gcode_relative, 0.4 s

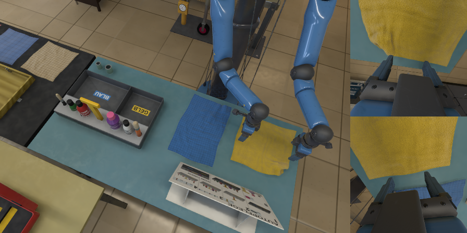R 521 -43 897, 0 0 -100, 92 -39 0, 82. L 622 195 897, 0 0 -100, -92 39 0, 81. Base. Camera 951 -425 1911, -45 2 -89, 0 100 2

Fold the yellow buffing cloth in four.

T1 G91 G1 X1.3 Y1.9 Z-18.3
T2 G91 G1 X0.3 Y0.1 Z-18.4
